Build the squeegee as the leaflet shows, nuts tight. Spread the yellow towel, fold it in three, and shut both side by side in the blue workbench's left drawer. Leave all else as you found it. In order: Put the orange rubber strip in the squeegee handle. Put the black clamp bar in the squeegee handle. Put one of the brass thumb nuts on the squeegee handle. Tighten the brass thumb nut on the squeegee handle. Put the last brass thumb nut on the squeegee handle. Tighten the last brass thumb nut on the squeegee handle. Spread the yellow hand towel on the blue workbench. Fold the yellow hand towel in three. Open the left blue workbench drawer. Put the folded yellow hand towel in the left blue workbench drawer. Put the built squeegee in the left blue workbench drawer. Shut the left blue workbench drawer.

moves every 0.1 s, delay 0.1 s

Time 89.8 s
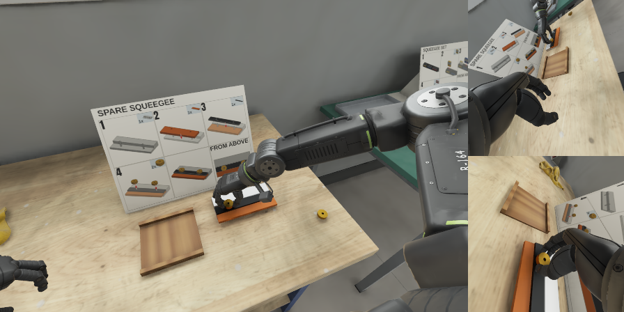C543 R493625330500600500400500508019t513523604i520555605m505556605r492534548l482535544e580546315 L409602268500600500443500418034t512484604i520438605m505438605r492466556l482467550e377559178 E480543

R502498500500525500500t501512497
R501499500500533501500
R501499499501542501500r499501499
R501499499501553501500t501514496
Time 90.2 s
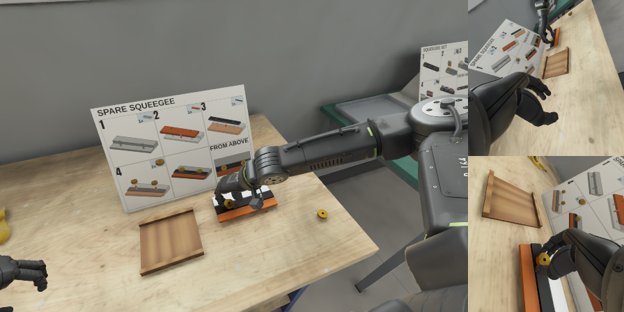C543 R494625330500600500408500540020t512523604i520555605m505556606r492535548l482535543e583550314 L409602268500600500443500418034t512484604i520438605m505438605r492466556l482467550e377559178 E480543

R501498499501562501500t502515496i499493498m500490497e481525509
R501498500501568501500t502517495i499492498m500489496r500501500e464515517
R500499499501571501500e440489525
R499499499502570500500e413451526 Le500500500
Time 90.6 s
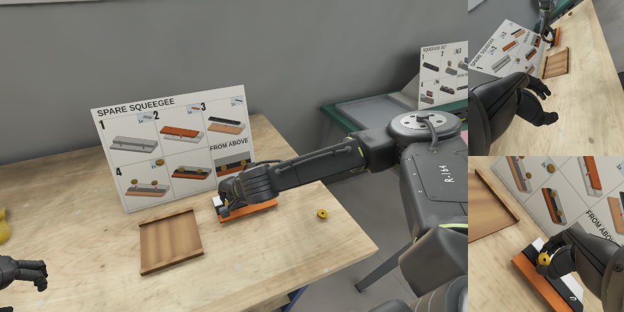C543 R494625330500600499445501584019t512523604i520555605m505556606r491536547l482535543e579558316 L409602268500600500443500418034t512484604i520438605m505438605r492466556l482467550e377559178 E480543

R501498499502568499500t503517495e397427518
R502498501502570498500e396428505
R502499501501569498500e409446494
R502499500500552498500e436469491
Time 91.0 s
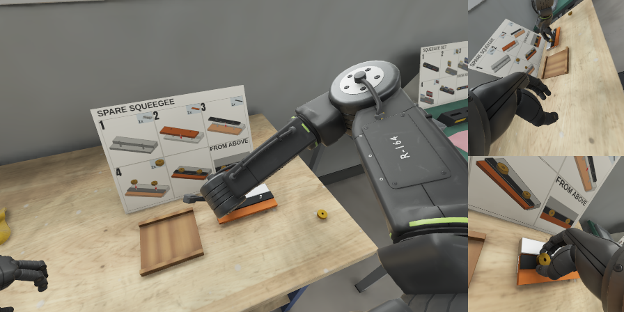C543 R493626330499600500529501596019t512523604i520554605m505556605r491536547l482535543e551541322 L409602268500600500443500418034t512484604i520438605m505438605r492466556l482467550e377559178 E480543

hold
hold
R502499499
Rt502512496i499496498m500493497
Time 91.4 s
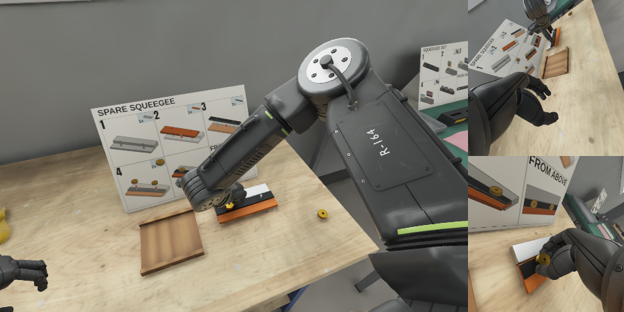C543 R494625330500600500560500580019t512523604i520554605m505555605r491536547l482535543e536533320 L410602268500600500443500418034t512484604i520438605m505438605r492466556l482467550e377559178 E480543

hold
Rt501506499i500498500m500496499
R501499499500499500500t500500501i500499500m500499500e498496499
R501498499500493500500t500499500i500501500m500501500e495488496
R501496499500485500500t500499500i500501500m500501500
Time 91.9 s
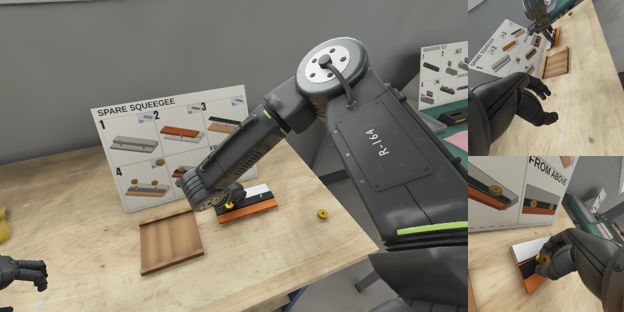C543 R494625330500600500560500580021t512522605i520555606m505556606r491536547l482535543e535532320 L410602268500600500443500418034t512484604i520438605m505438605r492466556l482467550e377560178 E480543

R501494499500471500500t500498500i500502500m500502500
R502491499500455500500t500498500i500503500m500503500
R502491499500443500500t500495500i500506500m500506499r500498502l500499502e547491500
R502492498500436501500r500498503e570509502
